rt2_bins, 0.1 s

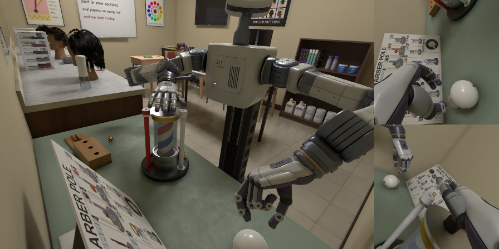R 538 43 210, 34 33 -88, 64 61 47, 29, tips 55 104 74, 27 143 97, 4 153 102, -18 144 98, -40 123 85. L 619 391 134, 36 13 -92, -33 94 1, 33, tips 15 -23 124, 23 -71 125, 6 -71 125, -10 -40 66, -21 -39 59. Base. Camera 932 446 470, -69 -58 -44, -66 75 5

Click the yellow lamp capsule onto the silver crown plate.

0 129 128 124 128 128 128 177 128 128 128 128 128 128 128 128 128 128 128 128 128 128 128 128 128 128 128 128 128 166 128 128 128 128 128 128 128 128 128 128 128 128 128 128 128 128 128 128
